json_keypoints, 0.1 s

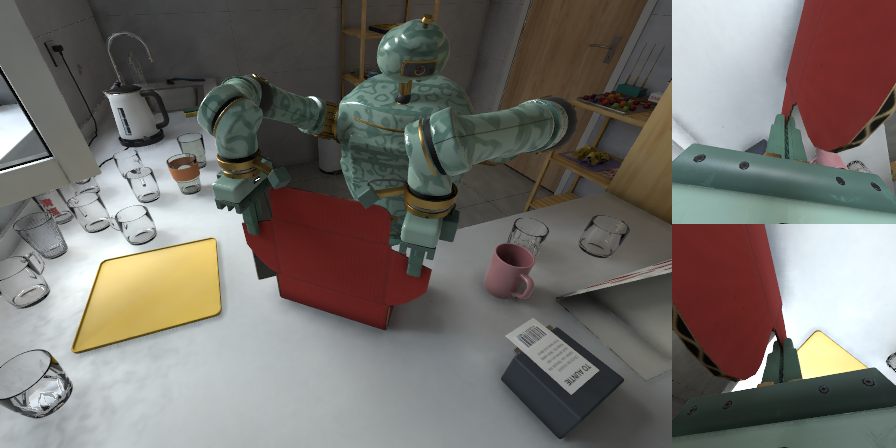R 659 -156 998, -2 0 -100, 100 3 -2, 2. L 651 146 997, -2 0 -100, -100 -4 2, 2. Base. Camera 1037 170 1369, -73 -31 -61, -38 92 -1
{"right": {"points": [661.5, -155.1, 1117.7, 648.1, -155.9, 997.9, 670.2, -155.2, 997.5]}, "left": {"points": [652.9, 145.3, 1117.4, 639.7, 145.2, 997.6, 661.8, 146.0, 997.2]}, "base": [0.0, 0.0, 0.000]}

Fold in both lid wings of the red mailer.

{"right": {"points": [653.2, -154.5, 1116.9, 641.8, -153.5, 997.0, 661.7, -156.1, 996.8]}, "left": {"points": [644.4, 145.0, 1117.6, 633.4, 142.9, 997.7, 653.0, 146.9, 997.5]}}
